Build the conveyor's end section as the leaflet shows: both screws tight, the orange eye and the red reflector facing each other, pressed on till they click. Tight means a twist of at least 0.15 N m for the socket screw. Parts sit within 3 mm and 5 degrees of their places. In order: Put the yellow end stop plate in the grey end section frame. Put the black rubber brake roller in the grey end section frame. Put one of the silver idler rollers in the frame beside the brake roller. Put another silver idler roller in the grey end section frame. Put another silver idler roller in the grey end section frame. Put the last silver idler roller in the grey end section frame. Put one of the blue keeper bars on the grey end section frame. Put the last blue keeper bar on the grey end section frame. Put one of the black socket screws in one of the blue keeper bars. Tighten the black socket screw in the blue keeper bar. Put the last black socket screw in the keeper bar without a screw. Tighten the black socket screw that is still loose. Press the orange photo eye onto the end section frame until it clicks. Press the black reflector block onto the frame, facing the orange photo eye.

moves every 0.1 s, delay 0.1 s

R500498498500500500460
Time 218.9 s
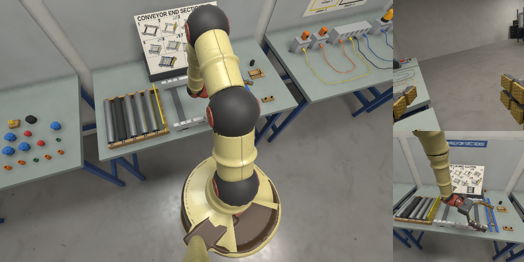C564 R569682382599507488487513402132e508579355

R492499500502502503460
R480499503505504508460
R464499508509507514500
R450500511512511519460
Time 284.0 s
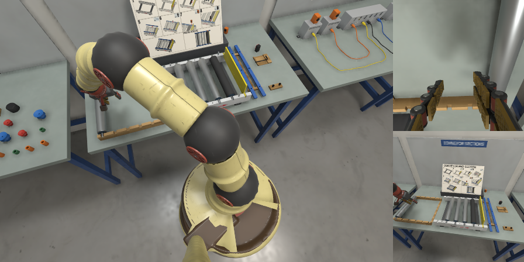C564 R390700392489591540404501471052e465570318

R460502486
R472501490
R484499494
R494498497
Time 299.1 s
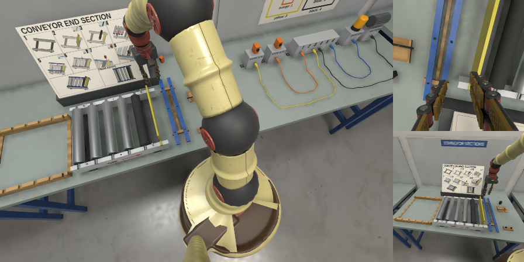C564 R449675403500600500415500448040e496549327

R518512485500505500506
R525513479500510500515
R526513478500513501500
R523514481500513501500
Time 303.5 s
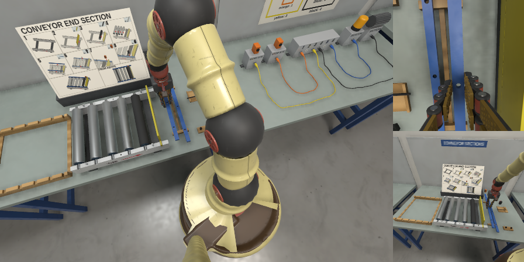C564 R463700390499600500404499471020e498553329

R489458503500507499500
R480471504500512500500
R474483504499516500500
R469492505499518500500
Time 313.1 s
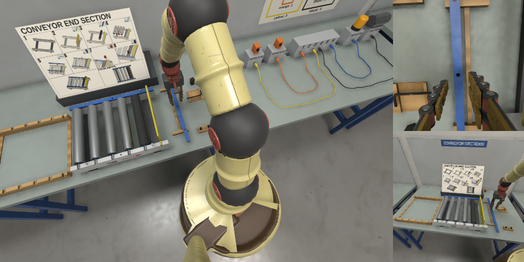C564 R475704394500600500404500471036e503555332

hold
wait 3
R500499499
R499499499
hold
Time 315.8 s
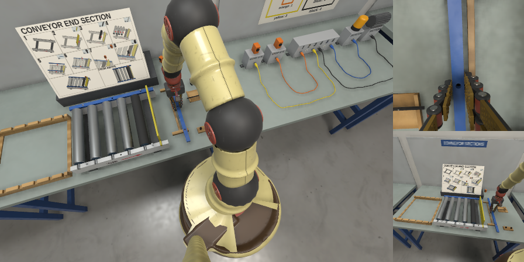C564 R475718394500600500404500471020e500563339

hold
hold
hold
R501491499
R501482499
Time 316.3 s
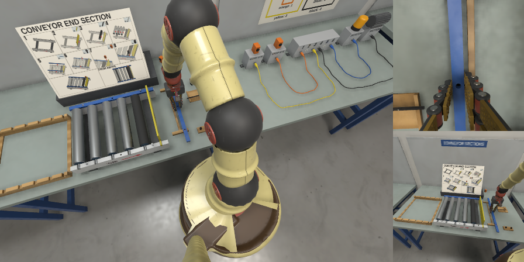C564 R475718394500600500404500471020e500563339

R500466499
R500453499
R500445499
R500444498500499500500
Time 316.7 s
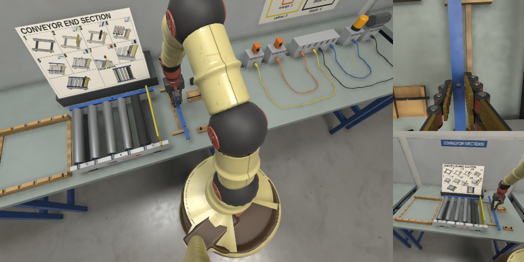C564 R475706394500600500404500471020e503556333

R496449494500497500500
R491457488500493500500
R484471478499488499500
R478483470500484500500
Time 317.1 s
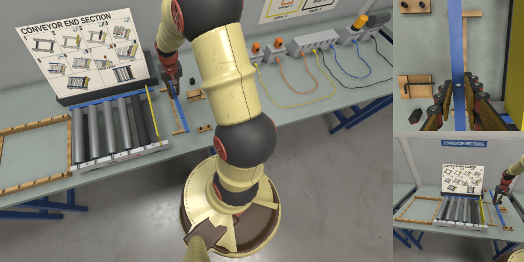C564 R473686392499600501406500466020e506545321

R475492466500482500500
R475496464499481500500
R475498464499480500500
R475498465499480501500
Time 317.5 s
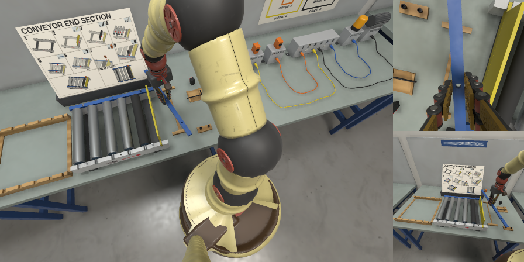C564 R463682379500600501418501443020e505542313

R476498465499481501500
R476498465500481500500
R475498465500481500500
R475498465499481501500
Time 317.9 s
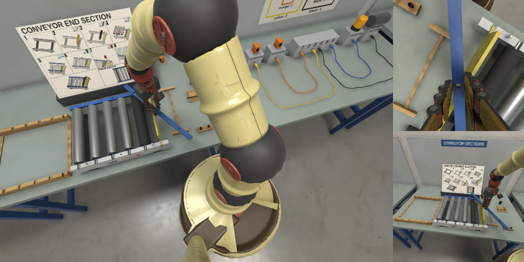C564 R453682364500600501437501422020e502540306

R476498465499481501500
R477498466499481501500
R476498466499481500500e487498492
R476498465499481500500
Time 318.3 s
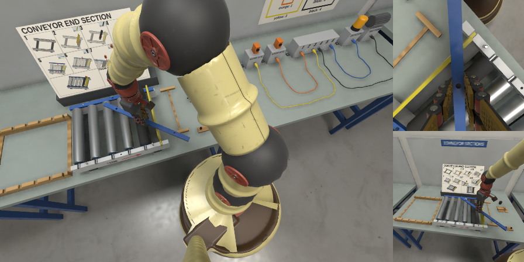C564 R442682349500600501462501408020e499539300

R475498465499481501500
R476498465499481501500
R476497466499481501500
R476497466499481501500
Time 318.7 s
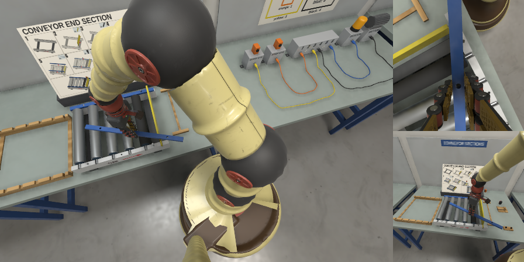C564 R431683335500600501489501401020e494540295

R476498466499481501500
R477499468500482500500
R481503472500485500500
R485510478499488501500
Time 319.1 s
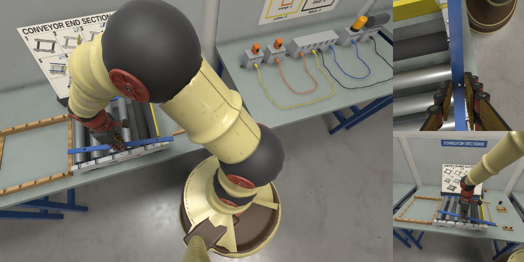C564 R421683321500600501517501401020e490541290

R491520487499492501500
R497527494
R500525498
R501515500500500501500
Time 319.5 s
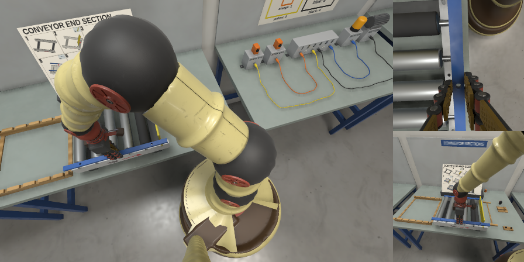C564 R416691315501600500529500404020e482545290

R502505500
hold
hold
R501498500
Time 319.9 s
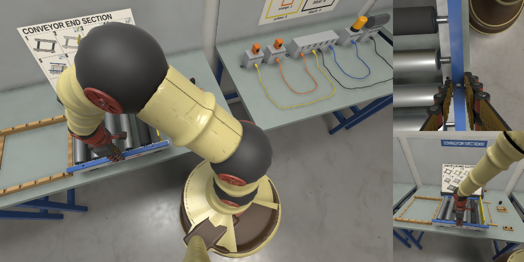C564 R416696314500600500529500404020e480547291

hold
hold
hold
R502497501
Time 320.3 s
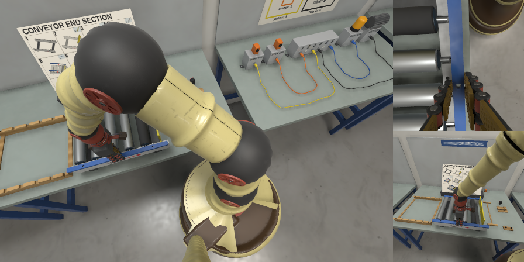C564 R416696314500600500529500404020e480547291

hold
hold
hold
R500499505
R499500510
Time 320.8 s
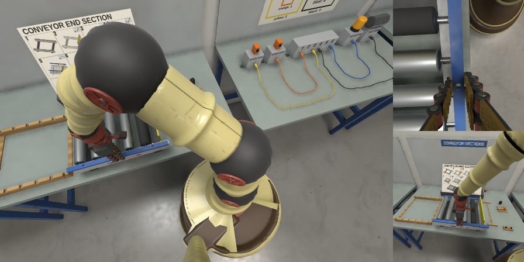C564 R416696315500600500529500404020e480547291

R498500513499499500500
R498500511
R499502506500500500500
R501504502
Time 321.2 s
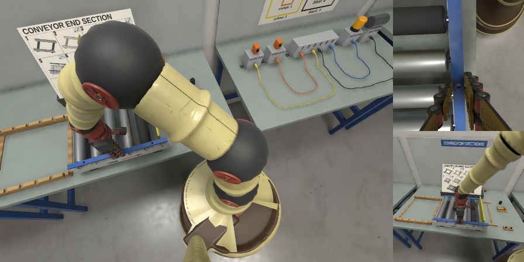C564 R415697319500600499530499405020e478548294

R502506500
R502506499
R502508500
R503508500
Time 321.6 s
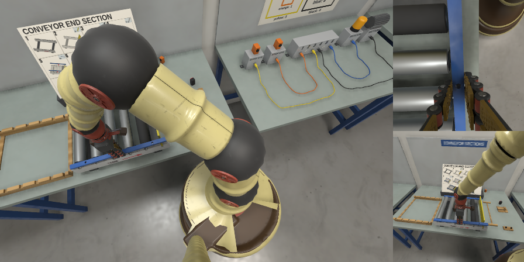C564 R414700320501600500530500405020e476550295

R502506500
R502505500
hold
hold
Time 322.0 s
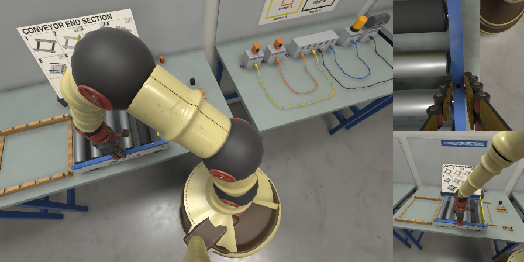C564 R414704320499600499530500404020e475551296

hold
R502498500500500499515
R502498500500500499508
hold
hold
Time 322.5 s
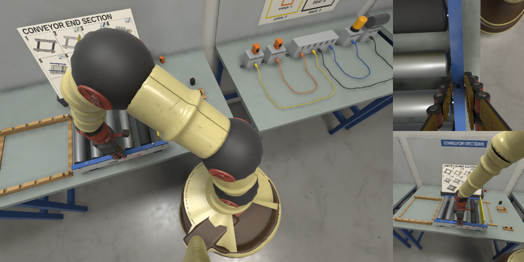C564 R415704320500600499530499404021e475552296

hold
hold
hold
hold
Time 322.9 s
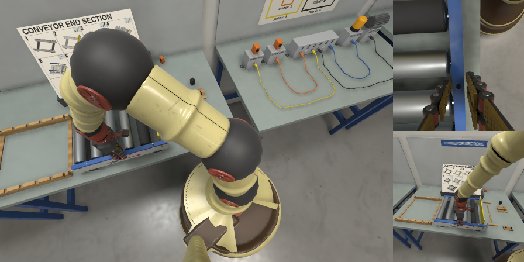C564 R414704320500600499530499404028e474552296

hold
hold
R502498499
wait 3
R502490500
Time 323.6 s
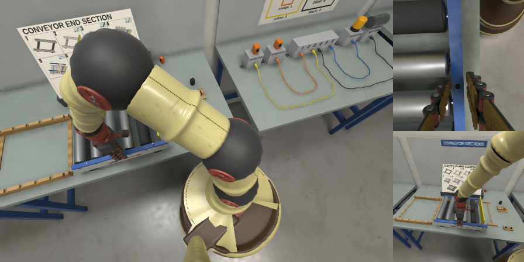C564 R415704320500600499530499404028e474552296

R503482501
R512472505
R524467509500499500503
R538468514500497500503
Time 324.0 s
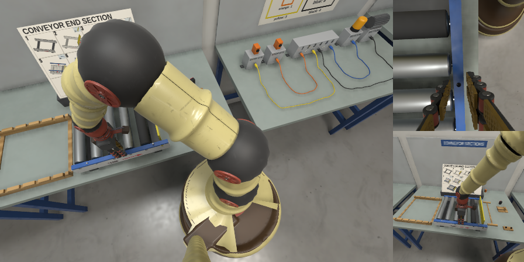C564 R418696321500600499530500405028e479548295

R546474519501496500503
R550480521501497500503
R551483521500497499503
R553487521500497499496
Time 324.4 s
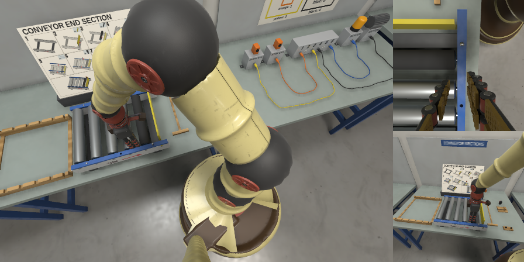C564 R436686329499600500534500406031e495540293

R553490522500496499500
R554493522501496499500
R554494522501497499505
R555496522501497498500
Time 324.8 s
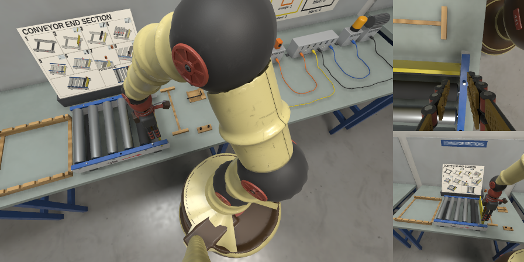C564 R458682338498600500539500408030e509535291

R554497523501496498500
R554499523501496498500
R554499523501497499500
R555499522500497499500
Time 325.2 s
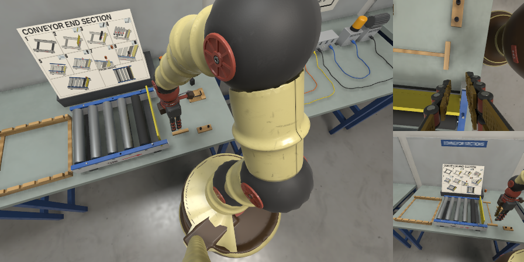C564 R480682347499600500544500410026e518534290

R554500522501496498500
R550508521501496498500
R544519518501497498500
R532535513
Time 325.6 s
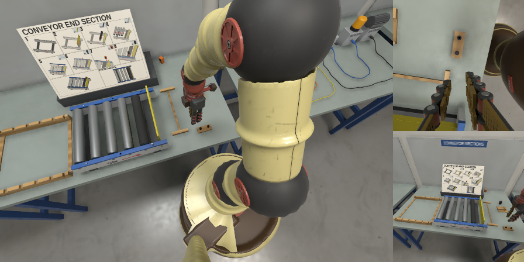C564 R501684356498600500549500413026e522534292

R519546508501499499500
R509549503
R504542501
R501530499501500499500
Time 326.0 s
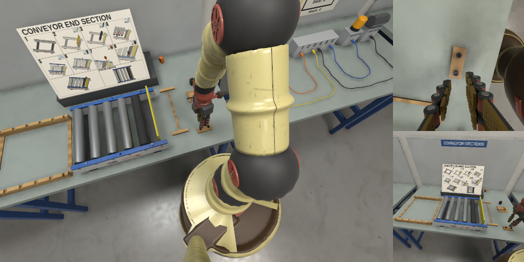C564 R508703359499600499550500413026e521541308

R500518498
R500507499
hold
hold
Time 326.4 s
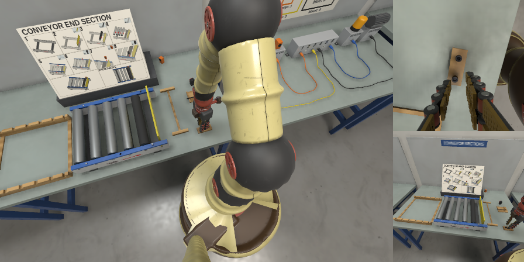C564 R508710359500600500550500413026e519546316

hold
hold
R500500499
R499500499
hold
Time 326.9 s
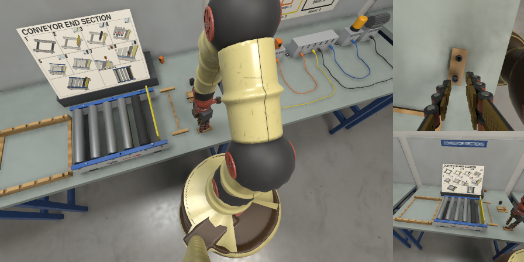C564 R508710359500600500550500413026e519546316

hold
hold
R500503500
R499508502
R498514503
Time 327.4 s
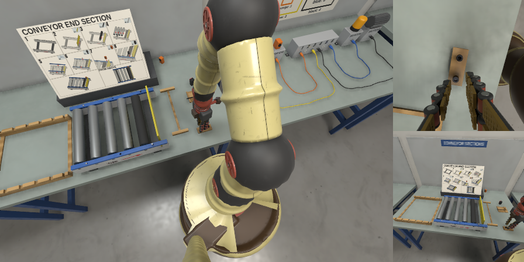C564 R508711359500600500550500413026e518547317

R498517503
R499514502
R500509500
R501503499
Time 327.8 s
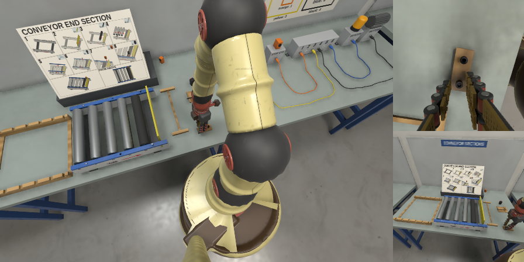C564 R507718360500600500550500413026e517551323

hold
hold
R500499499500500500474
hold
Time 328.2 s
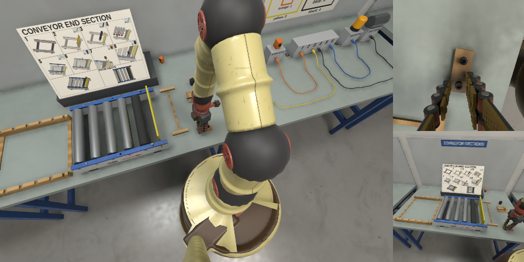C564 R507719360500600500550500413026e516552324

hold
hold
hold
hold
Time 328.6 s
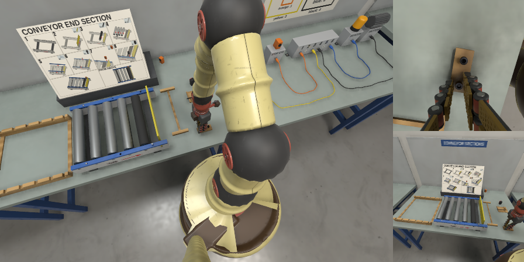C564 R507719360500600500550500413013e516552324

hold
hold
hold
hold
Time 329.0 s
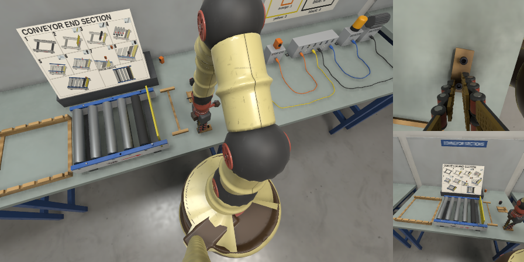C564 R507719360500600500550500413010e516552324

hold
hold
R500491500
R500483500
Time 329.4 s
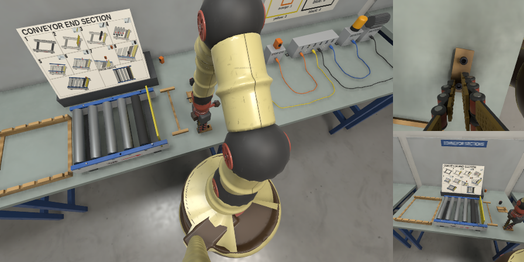C564 R507719360500600500550500413010e516552324

R500470499
R501460498
R501450499
R500445499
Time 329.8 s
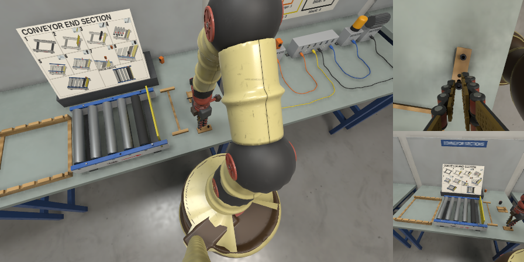C564 R507705360500600501550501413010e519545315

R498444499499498500500
R493449496499495500500
R480460490499488500500
R466472483499479499500
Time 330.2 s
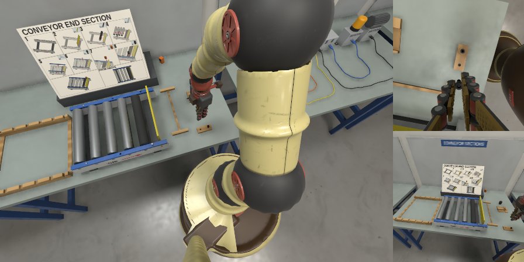C564 R505683360500600501554501416010e523535296

R456485478499472499500
R450494476499469501500
R449499474499469502500
R450500474499468501500
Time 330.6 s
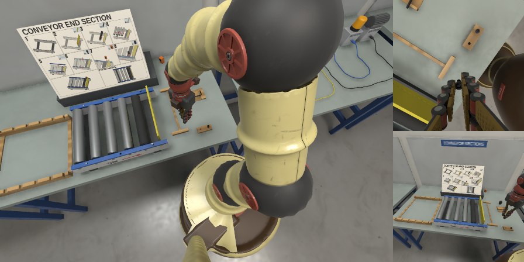C564 R486678351501600501583499444010e521533289

R450499474499468501500
R449499474498468502500
R449499474498468502500
R450500474499468501500
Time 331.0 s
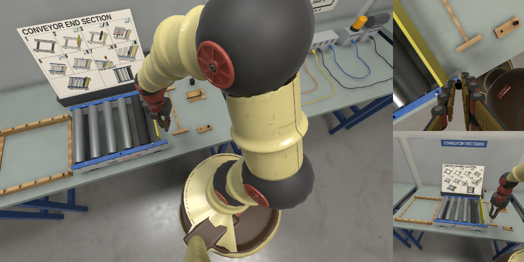C564 R465678341501600501599499486010e516534288

R449499475499468501500
R450499475499468502500
R450499475499468502500
R450499475499468501500
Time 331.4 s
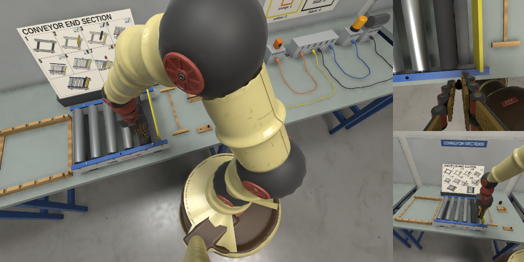C564 R443678331501600501595499532010e507535289

R450500475499468501500
R452503476498469501500
R461513480499475501500
R471524485499481501500
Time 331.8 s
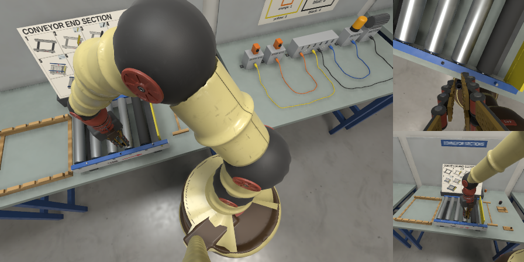C564 R423679321501600500572499570010e495538289

R484532491499489501500
R494533496499495501500
R500526498500498501500
R502516499
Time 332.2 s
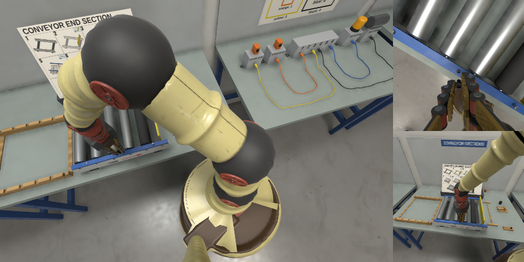C564 R417692318501600500561500579010e483545292

R501506499
R502501499500500501500
hold
hold
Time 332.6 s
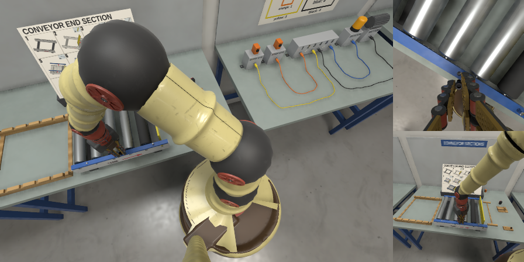C564 R416695318500600500561500579010e480547293

R501499500
hold
hold
R502498500
hold
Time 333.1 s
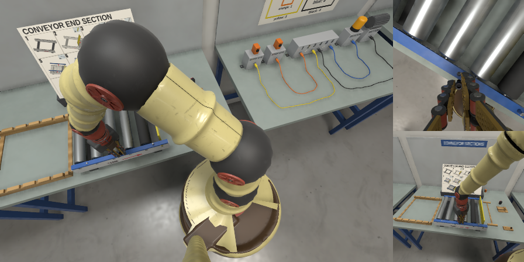C564 R416696318500600500561500579010e480547293

hold
hold
R499500502
R497501504
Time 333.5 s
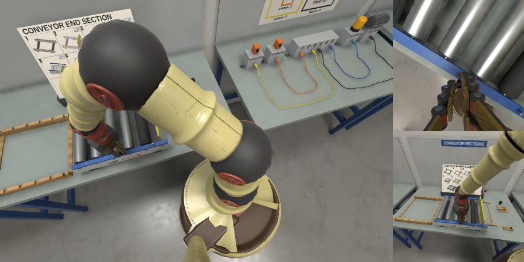C564 R416696318500600500561500579010e480547293

R496501505
R496501504
R498503502
R500506500
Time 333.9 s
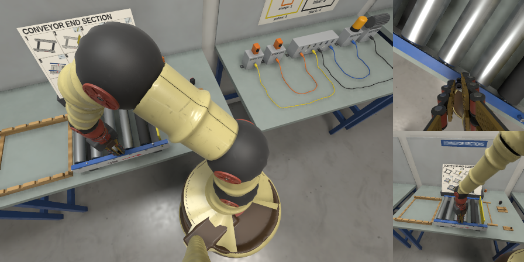C564 R414697320500600500561500579010e478549294

R502507500
R502507500
hold
hold
